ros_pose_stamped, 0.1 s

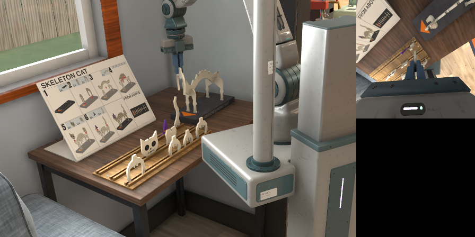R 473 160 1004, -2 0 -100, -5 -100 0, 5. Base. Camera -898 685 1430, 86 -32 -39, -37 -93 -7
pose: {position: {x: 0.4732, y: 0.1601, z: 1.0038}, orientation: {x: 1.000, y: -0.026, z: -0.009, w: 0.001}}
gripper: {position: 0.0051}
base: {forward: 0.0000, left: 0.0000, turn_left: 0.000}

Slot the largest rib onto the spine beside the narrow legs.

pose: {position: {x: 0.5141, y: 0.1296, z: 1.0160}, orientation: {x: 0.998, y: 0.058, z: -0.004, w: 0.002}}
gripper: {position: 0.0000}
base: {forward: 0.0002, left: 0.0000, turn_left: 0.000}
